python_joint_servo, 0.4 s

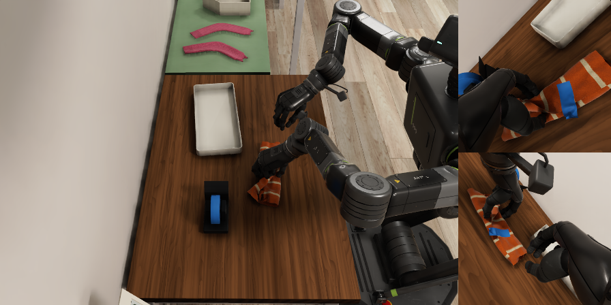R joints 102 64 -93 137 44 -57 60, 467 -156 88, 27 8 -96, 86 42 28, 12, tips 15 34 124, 24 61 125, 6 61 126, -10 40 66, -22 39 60. L joints 110 18 -108 104 60 -69 88, 526 -7 24, -3 0 -100, -99 12 3, 35, tips 15 -23 124, 23 -73 125, 6 -72 125, -10 -41 59, -22 -41 54. Torso joints 180. Base. Camera 683 864 1078, -2 -68 -74, -100 5 -1
right.servo_j([1.772, 1.121, -1.618, 2.384, 0.769, -1.004, 1.051])
right.gripper.move(0.012)
right.move_thumb(0.015, 0.034, 0.124)
right.move_index(0.024, 0.061, 0.125)
right.move_middle(0.006, 0.061, 0.126)
right.move_ring(-0.010, 0.040, 0.066)
right.move_little(-0.022, 0.039, 0.060)
left.servo_j([1.926, 0.320, -1.878, 1.807, 1.041, -1.199, 1.541])
left.gripper.move(0.035)
left.move_thumb(0.015, -0.023, 0.124)
left.move_index(0.023, -0.073, 0.125)
left.move_middle(0.006, -0.072, 0.125)
left.move_ring(-0.010, -0.041, 0.059)
left.move_little(-0.022, -0.041, 0.054)
torso.move(0.180)
base.move(0.000, 0.000, 0.000)

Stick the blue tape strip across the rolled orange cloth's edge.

right.servo_j([1.770, 1.119, -1.620, 2.378, 0.767, -1.000, 1.050])
right.move_index(0.024, 0.060, 0.125)
right.move_little(-0.021, 0.039, 0.060)
left.servo_j([1.913, 0.316, -1.901, 1.815, 0.993, -1.184, 1.577])
left.gripper.move(0.034)
left.move_thumb(0.015, -0.021, 0.124)
left.move_index(0.023, -0.074, 0.125)
left.move_middle(0.006, -0.073, 0.125)
left.move_ring(-0.010, -0.041, 0.060)
left.move_little(-0.021, -0.040, 0.054)
